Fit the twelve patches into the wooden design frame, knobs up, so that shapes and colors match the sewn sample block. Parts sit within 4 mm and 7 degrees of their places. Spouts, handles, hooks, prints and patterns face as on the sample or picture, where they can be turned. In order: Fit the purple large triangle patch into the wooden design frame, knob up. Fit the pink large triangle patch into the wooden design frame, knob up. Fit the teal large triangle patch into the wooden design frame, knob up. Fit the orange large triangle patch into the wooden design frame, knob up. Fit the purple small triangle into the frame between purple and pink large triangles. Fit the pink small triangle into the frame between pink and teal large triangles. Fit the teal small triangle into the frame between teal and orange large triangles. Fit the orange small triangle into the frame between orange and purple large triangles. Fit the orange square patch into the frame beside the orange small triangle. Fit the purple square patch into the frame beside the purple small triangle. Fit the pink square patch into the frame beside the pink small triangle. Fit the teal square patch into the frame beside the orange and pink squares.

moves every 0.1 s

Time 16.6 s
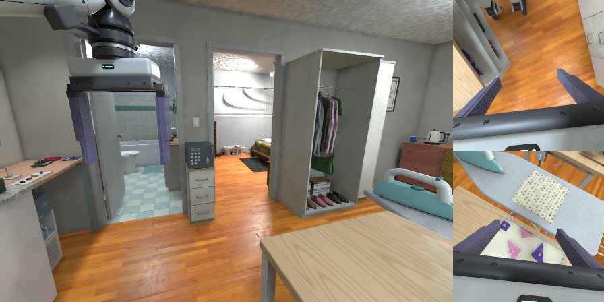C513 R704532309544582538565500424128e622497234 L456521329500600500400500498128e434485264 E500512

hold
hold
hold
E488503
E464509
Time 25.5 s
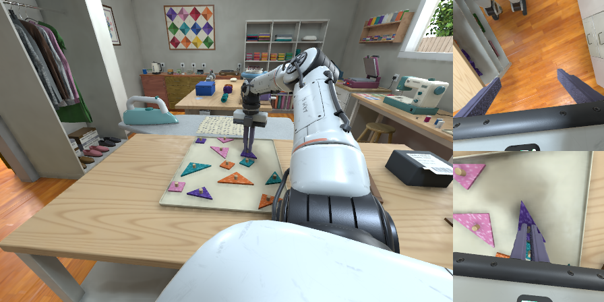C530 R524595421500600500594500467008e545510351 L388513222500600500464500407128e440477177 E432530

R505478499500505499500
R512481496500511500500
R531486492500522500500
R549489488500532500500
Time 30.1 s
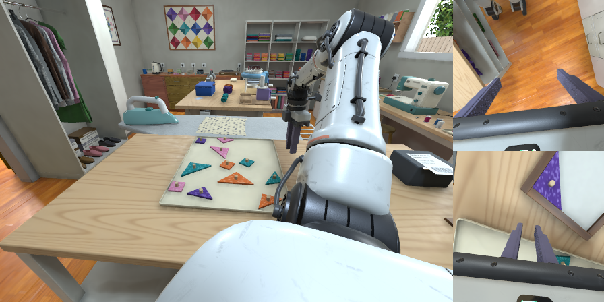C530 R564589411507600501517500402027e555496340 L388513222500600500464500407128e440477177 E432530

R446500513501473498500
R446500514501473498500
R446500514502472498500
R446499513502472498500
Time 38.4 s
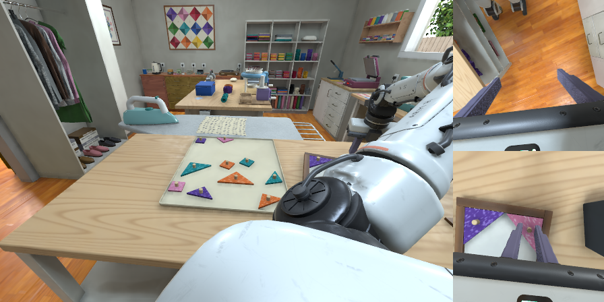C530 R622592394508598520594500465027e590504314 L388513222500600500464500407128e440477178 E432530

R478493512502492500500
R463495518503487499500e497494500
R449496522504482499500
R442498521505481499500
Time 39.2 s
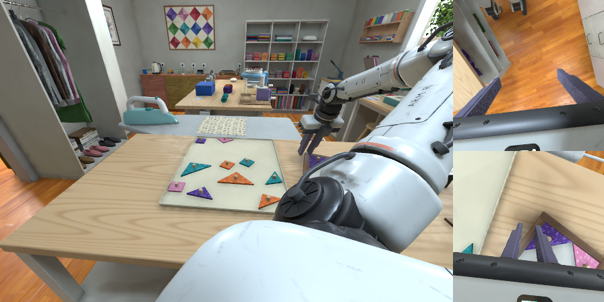C530 R576589407495594533599500516027e585498316 L388513222500600500464500407128e440477177 E432530

R438499506505481501500
R438499504504481502500
R438500502504481503500e500506507
R438500499504481503500e500507508
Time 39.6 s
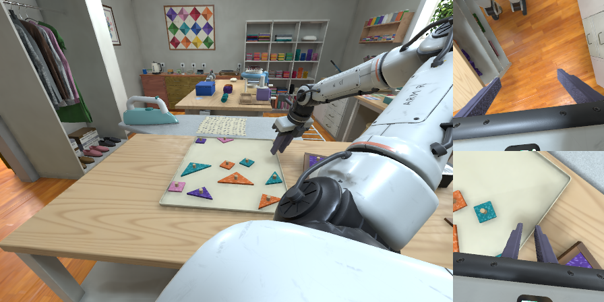C530 R548589408482592536590500544027e583498319 L388513222500600500464500407128e440477177 E432530

R438499497504481503500e498507510
R438499496504481503500
R438499495504481503500
R439499493504481503500
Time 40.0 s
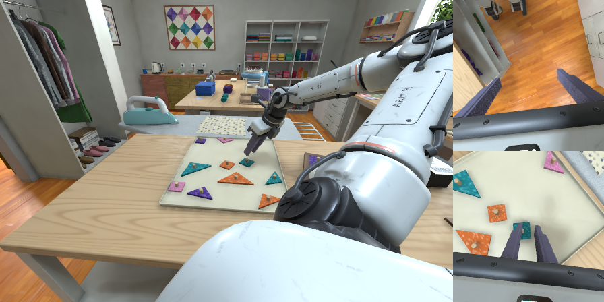C530 R521589406469589534573500568027e581500324 L388513222500600500464500407128e440477177 E432530

R439499491503481504500
R439500489503481505500
R439501488503481505500
R439501487503481504500
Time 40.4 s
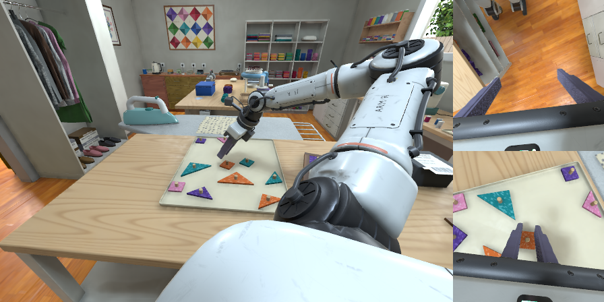C530 R493589401454585527550500587027e577506333 L388513222500600500464500407128e440477177 E432530

R441501486502481504500
R447503486501483504500
R455504487501485504500
R468504490501489504500
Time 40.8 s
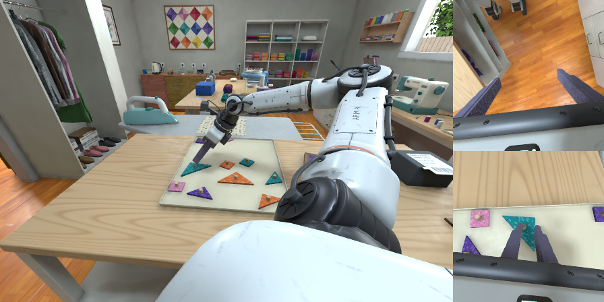C530 R471590394445582515527500596027e570516343 L388513222500600500464500407128e440477177 E432530

R480503494501494503500
R490501497501497501500
R497500499500499500500
hold
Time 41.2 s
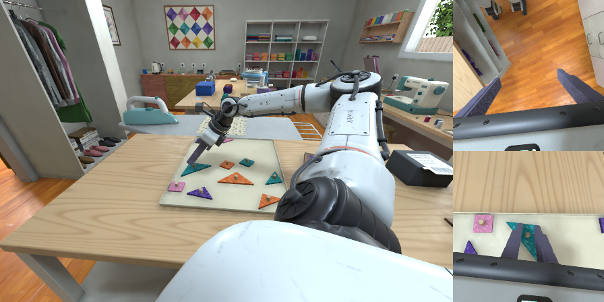C530 R467591393443581513523500597027e568519345 L388513222500600500464500407128e440477177 E432530

hold
R502509500500499500500
R503516500500498500480
R502512500
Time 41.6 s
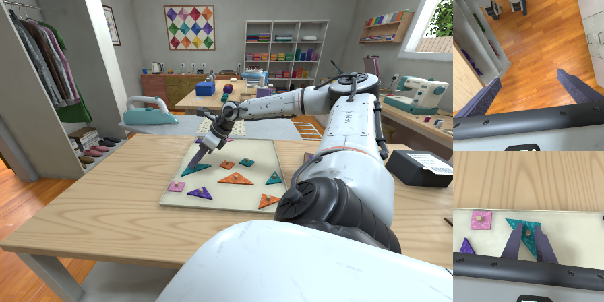C530 R468595393443581512521500598025e568520346 L388513222500600500464500407128e440477177 E432530

R501505500
R500501500
hold
R500501500
R500501500500500500497
R500501500500500500497
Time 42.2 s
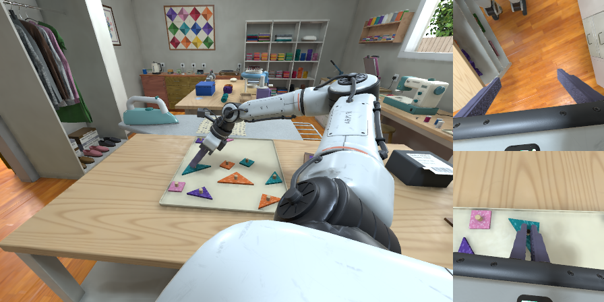C530 R468595394442581513521500598009e568520346 L388513222500600500464500407128e440477177 E432530

hold
hold
R500492500
R501482500
R504476504500504500500e505494495
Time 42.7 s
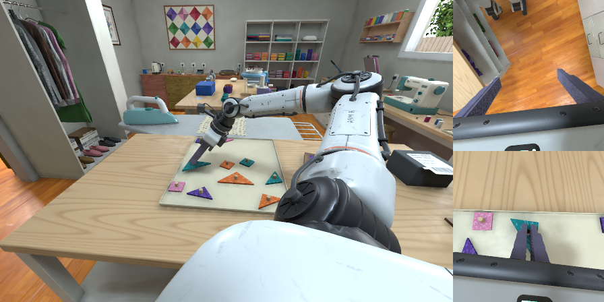C530 R469590394443581513522500598008e568519345 L388513222500600500464500407128e440477177 E432530

R511477508500510500500e507489492
R523482517500518500500
R536487526500525500500
R546493530500529500500
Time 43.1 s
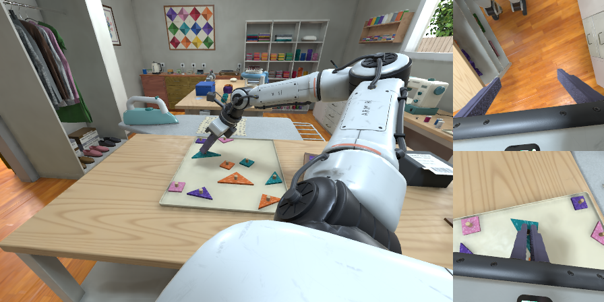C530 R481583403449581530551500586008e572511339 L388514222500600500464500407128e440477177 E432530

R552496531500531500500
R555499530500532500500
R556501528500532500500
R557502525500532500500
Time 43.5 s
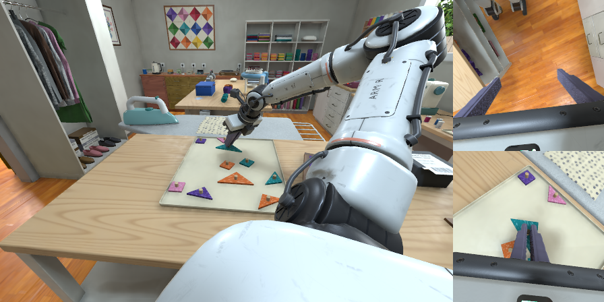C530 R506583416469581550585500552008e571497331 L388514222500600500464500407128e440477177 E432530

R558503522500533500500e476472492
R559504518500533500500
R560504514500533500500
R562504510500533499500
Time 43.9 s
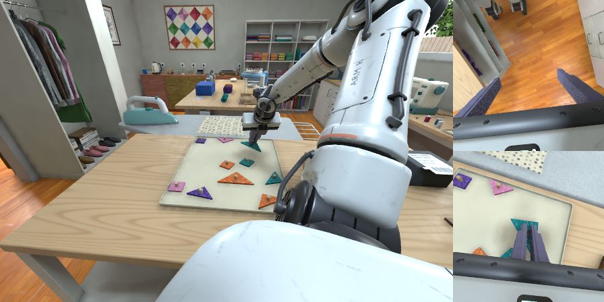C530 R532585423497581559600501504008e560486329 L388513222500600500464500407128e440477177 E432530

R562504505500533499500
R562504500500533500500
R562504494500532500500
R561503488500532500500
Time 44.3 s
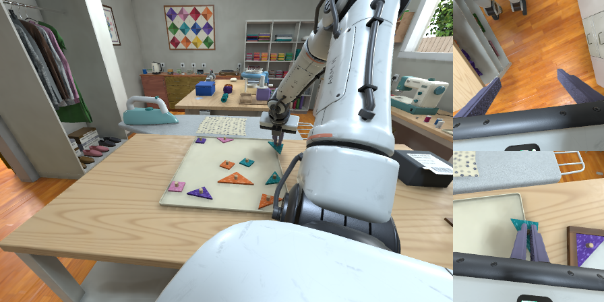C530 R560587423525581553590501456008e550483330 L388513222500600500464500407128e440477177 E432530

R559502481500533499500e493501504
R556502473499533499500e494501503
R552502467499532500500e494500502
R548500462500532499500e495499501
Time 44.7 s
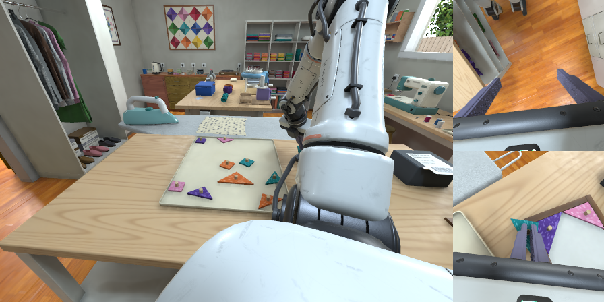C530 R584587410548581534557500418008e547483331 L388513222500600500464500407128e440477177 E432530

R544500457500532499500
R540501453500532500500
R536500450499532500500
R531499446499532500500
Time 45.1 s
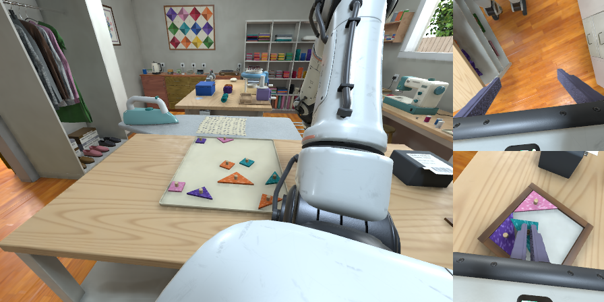C530 R602587389558581507511500401008e547482331 L388513222500600500464500407128e440477177 E432530

R527499446499532499500
R522499449499529499500
R517500456499524500500
R511500468500518500500
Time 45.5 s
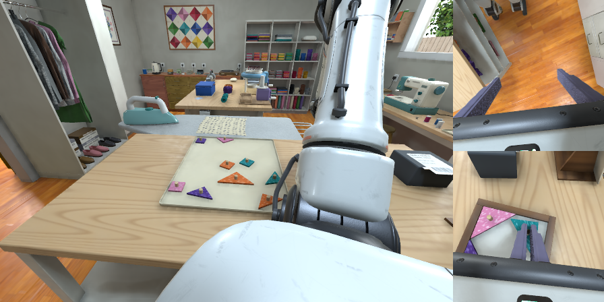C530 R611587368556581483471500404008e548482330 L388513222500600500464500407128e440477177 E432530

R507500479500512500500
R503500490499506500500
hold
hold
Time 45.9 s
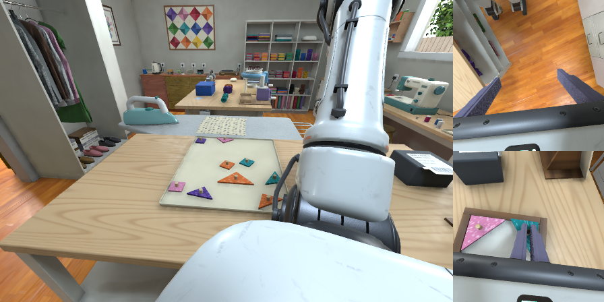C530 R612587364554581478463500407008e549482330 L388513222500600500464500407128e440477177 E432530

hold
R501506500e504502501
R502511500
R501513500
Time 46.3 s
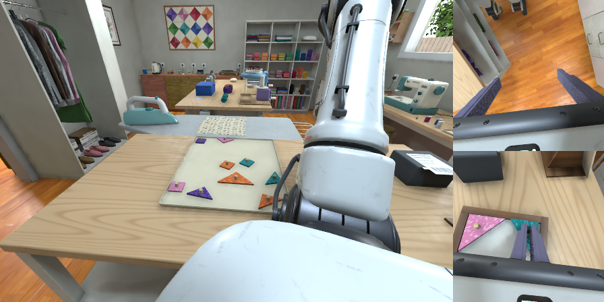C530 R613590364554581478463500407008e550484331 L388513222500600500464500407128e440477177 E432530

R501510500
R500507499
R501503498
R501501498
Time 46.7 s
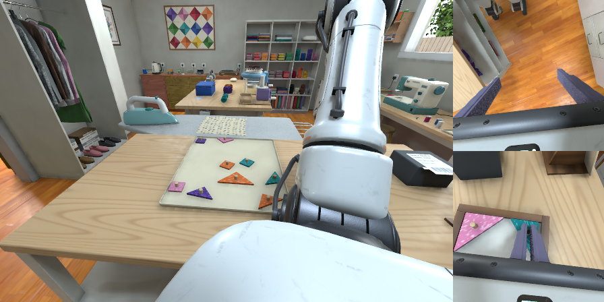C530 R613593364554581478463500407008e550485333 L388514222500600500464500407128e440477177 E432530

R500501499500500500519
R500501500
hold
hold
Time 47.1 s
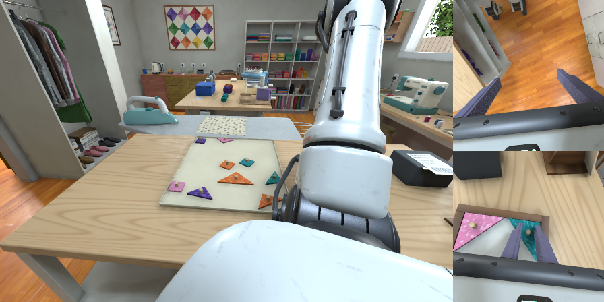C530 R613593364554581478463500407027e550485333 L388513222500600500464500407128e440477177 E432530

hold
hold
R500492500
R498484500
R491487501501501501500
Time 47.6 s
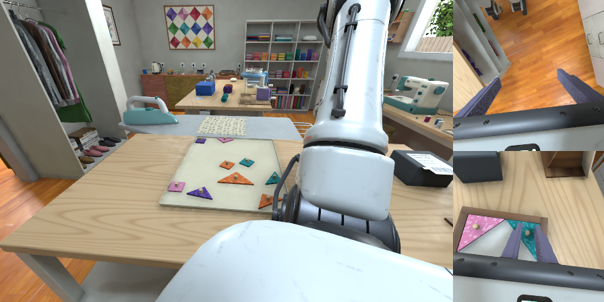C530 R612589364554581478463500407027e550483331 L388513222500600500464500407128e440477177 E432530

R482494502502502503500
R470498504502504505500
R459498506503506506500
R450498506504507508500e496493492
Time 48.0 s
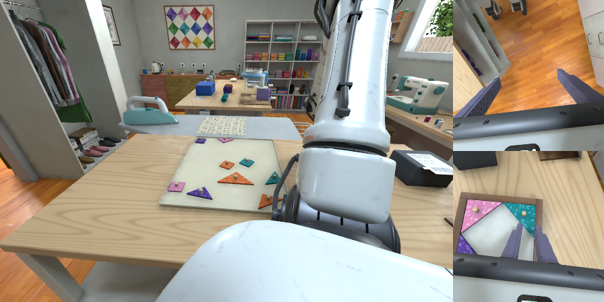C530 R597588366546586478456501410027e547480328 L388513222500600500464500407128e440477177 E432530

R446500506504508509500e498493492
R444501507504508509500e496494494
R444501508505508509500e497495494
R443501507505509509500e508497492
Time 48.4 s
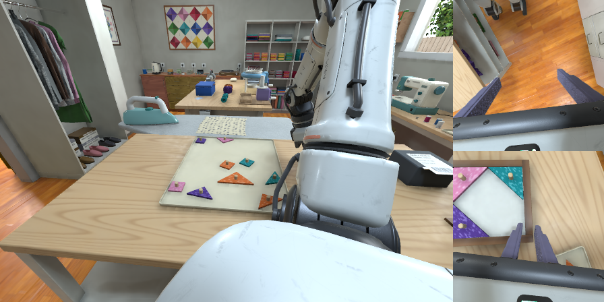C530 R572588368532593480446501416027e545477325 L388513222500600500464500407128e441477177 E432530

R443501507506509509500e514499493
R445501507506508509500e511500495
R444501507506508508500e505500498
R443502508506508508500e501500500
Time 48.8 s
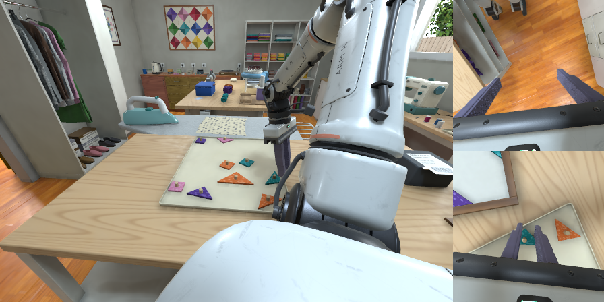C530 R547588371518597486435501424027e549477323 L388513222500600500464500407128e440477177 E432530

R444502508506508508500e497500502
R445503508507508508500e492500503
R445504508507508508500e489499503
R450506507507507507500e487500505
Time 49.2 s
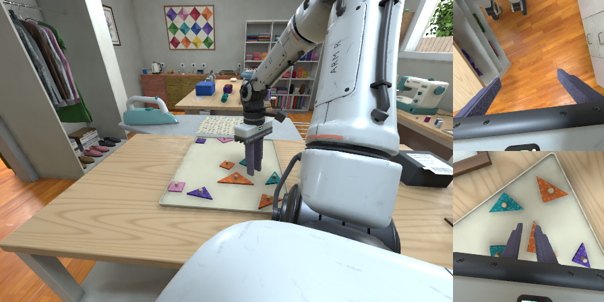C530 R522590374506600494427500432027e545477324 L388514222500600500464500407128e440477177 E432530

R457508506506506505500e486501505
R469508504504504504500e488502505
R480507503503503503500e491501504
R491504502e496500502
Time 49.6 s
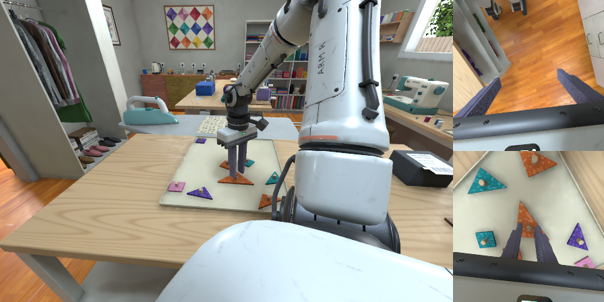C530 R510593376501600500422501437027e539477326 L388514222500600500464500407128e440477177 E432530

R498501501
hold
hold
R500507500500499501500
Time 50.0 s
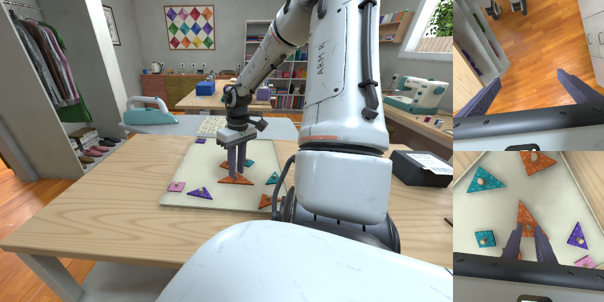C530 R510593376500600500423500437027e538477326 L388514222500600500464500407128e440477177 E432530

R499513500500499501481
R500511500
R500505500
hold
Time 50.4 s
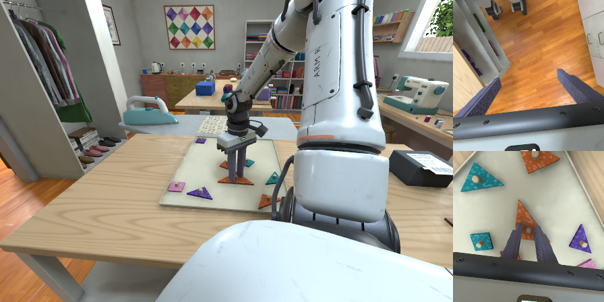C530 R510597376500600500423500436021e538479329 L388514222500600500464500407128e440477177 E432530

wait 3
R500500500500500500496
R500500500500500500504
hold
hold
R500491500
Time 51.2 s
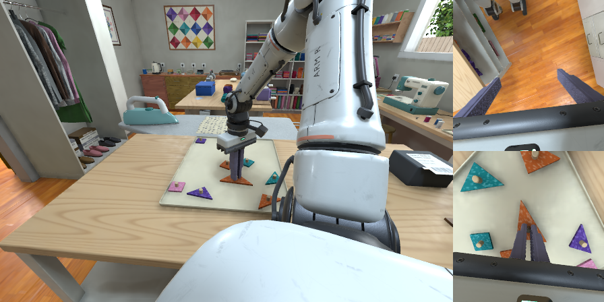C530 R510597376500600500423500436009e538479329 L388514222500600500464500407128e440477177 E432530

R502481500500499500500
R508479500500493500500
R517482499500486500500e524498490
R529487500500477500500e534502490
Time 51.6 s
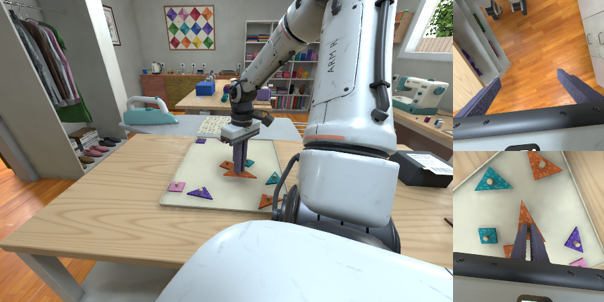C530 R514589376499600500431500428008e545476324 L388514222500600500464500407128e441477177 E432530

R539492499500469499500e543508490
R547496499500462499500e554517490
R551499499500458499500e553520487
R553500499500457499500
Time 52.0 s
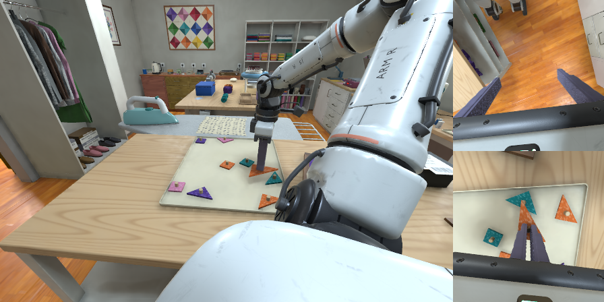C530 R533587376499600500479500402008e567483319 L388513222500600500464500407128e440477177 E432530

R553500499500457499500
R553500499500457499500
R553500500500457499500
R553500500501456499500e532525481
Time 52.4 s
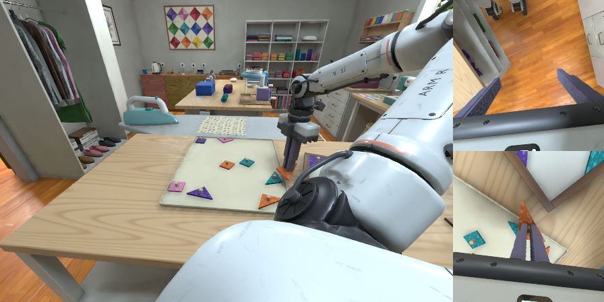C530 R557587376499600500544500410008e583492311 L388513222500600500464500407128e440477177 E432530

R552502499501457500500e538539481
R548504499500461500500e537550484
R541505500500466499500e530554488
R529505500500475499500e520544492
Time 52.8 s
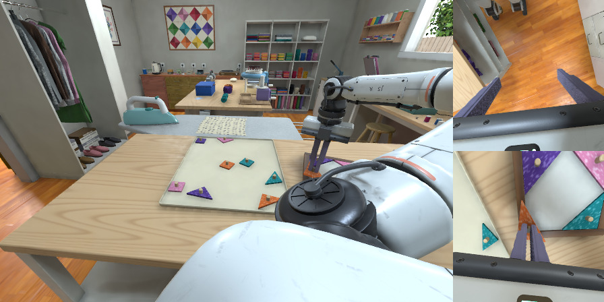C530 R578588376499600500587501451008e599512304 L388513222500600500464500407128e440477178 E432530

R519503500500484499500e511529496
R509501500e504513499
R502500500500498499500
hold
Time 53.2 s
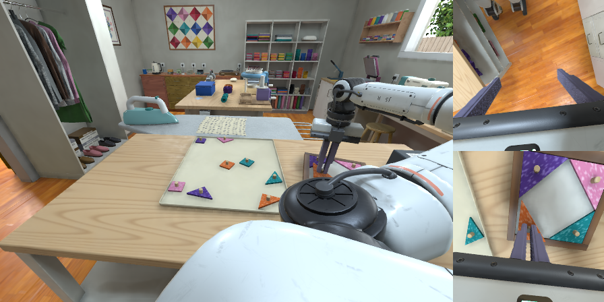C530 R583589376500600500593500464008e602520303 L388513222500600500464500407128e440477178 E432530

hold
R500506500
R500511500
R500512501
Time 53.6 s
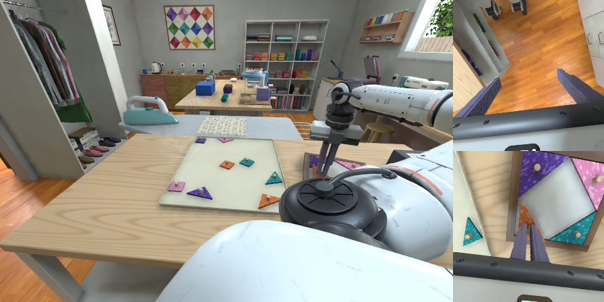C530 R583592375500600500593500464008e602521303 L388513222500600500464500407128e440477178 E432530

R500510500
R499507499
R498503499
R498502500
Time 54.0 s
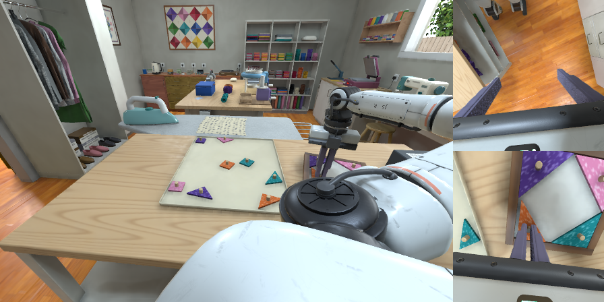C530 R583595375500600500593500464008e602522303 L388513222500600500464500407128e440477178 E432530

R499501500500500500518
hold
hold
hold
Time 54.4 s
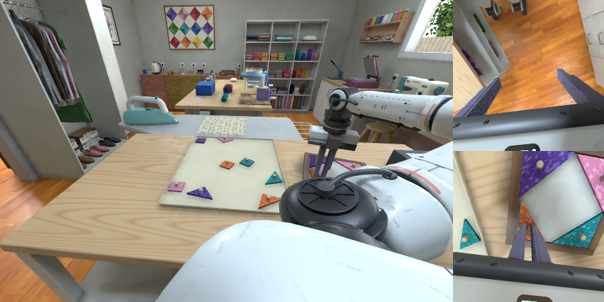C530 R582595375500600500593500464023e602522303 L388513222500600500464500407128e440477178 E432530

hold
hold
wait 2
R499495500
R497491499500499500500
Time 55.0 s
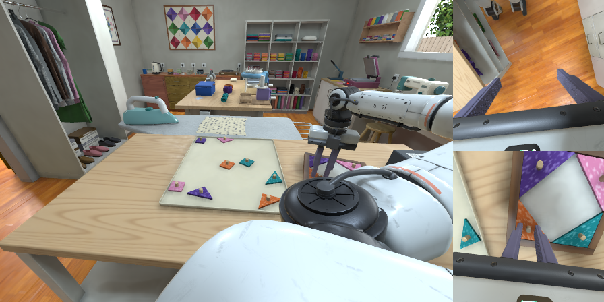C530 R582594375500600500593500464026e602521303 L388513222500600500464500407128e440477177 E432530

R487490498500496500500
R474491496500493500500
R457493493500489500500e498499507
R445495491500486500500e496500513
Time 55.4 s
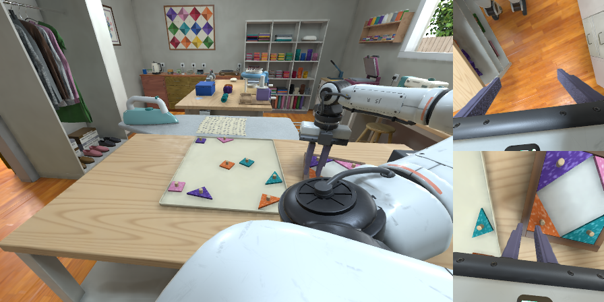C530 R571591373500600500597500474026e601520305 L388513222500600500464500407128e440477177 E432530

R440496490500485500500e492498520
R439498490500485501500e490498523
R439499490500485501500e487500528
R439499490499485501500e484502533
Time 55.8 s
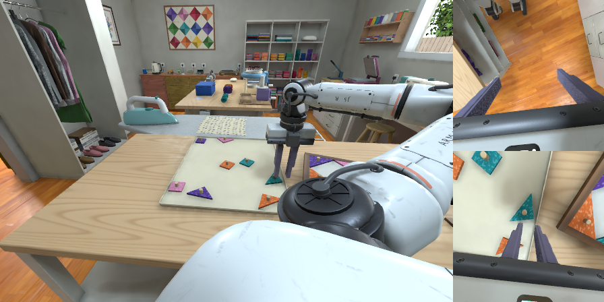C530 R544589369501600501600499498026e596519315 L388513222500600500464500407128e440477177 E432530

R439500490499485501500e480505537
R439501491500485501500e474506540
R439501491500485500500e470510542
R440502490500485500500e466515542
